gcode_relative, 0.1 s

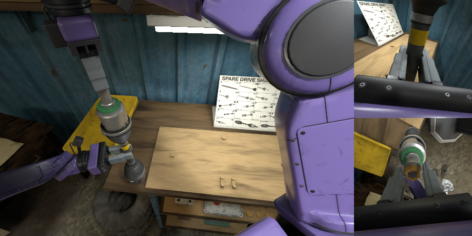R 472 4 532, 1 1 -100, -99 -11 -1, 36. L 476 1 241, -15 -99 0, -99 15 -1, 25. Base. Head -23 45. Camera 129 -32 715, 65 -28 -71, -40 -92 0

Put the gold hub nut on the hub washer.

T1 G91 G1 X0.0 Y0.0 Z0.0 A-0.2 B0.0 C11.6 S36.2
T2 G91 G1 X0.0 Y0.0 Z0.0 A0.0 B0.0 C0.0 S14.5
